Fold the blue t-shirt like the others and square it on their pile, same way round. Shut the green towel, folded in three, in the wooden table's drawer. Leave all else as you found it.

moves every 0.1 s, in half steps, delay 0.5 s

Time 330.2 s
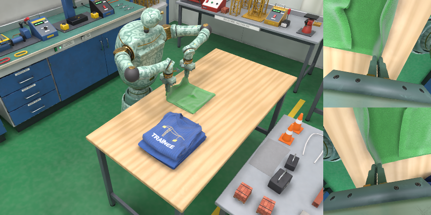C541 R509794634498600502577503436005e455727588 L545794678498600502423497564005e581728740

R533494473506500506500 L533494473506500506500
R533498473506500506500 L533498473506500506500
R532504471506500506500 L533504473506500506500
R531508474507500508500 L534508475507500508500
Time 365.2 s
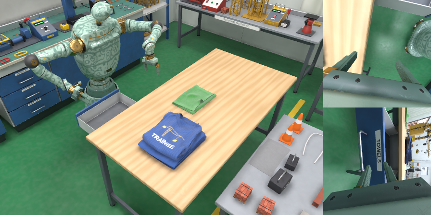C541 R363819637584547473545412486036e282728639 L479790683510599491424514564110e487730759

R544482476506506519500e527484479
R547484477505506518504e554470457
R552488474505506518500e570466448
R555488472505506518504e575468450
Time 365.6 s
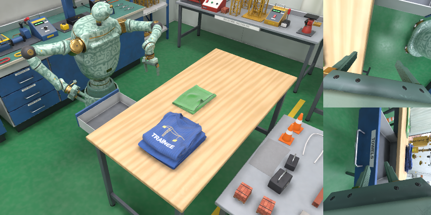C541 R364812633582555484554417489046e280720644 L479789683510599491424514564110e487730759

R562486471503508519500e580466454
R566484471504508520500
R570482474505508522505
R573480479507508521500
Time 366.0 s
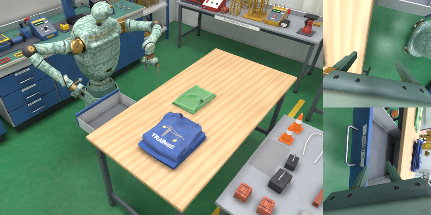C541 R373809627572567483565426483050e290714637 L479790683510599491424514564110e487730759

R571478489507510521507
R566476496508512519500
R558476503506512515509e610450531
R549478507505512509500e567472523
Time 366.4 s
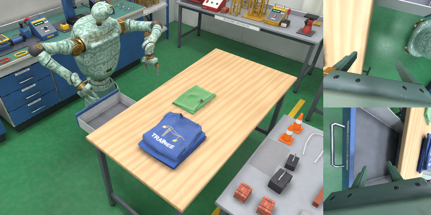C541 R387806620558580482576439476059e312704628 L479790683511599491424514564110e487730759

R541482509504512507500e532492508
R542482511504512507509e515506499
R552478517505514509500e515512494
R562476526507516510509e522516490
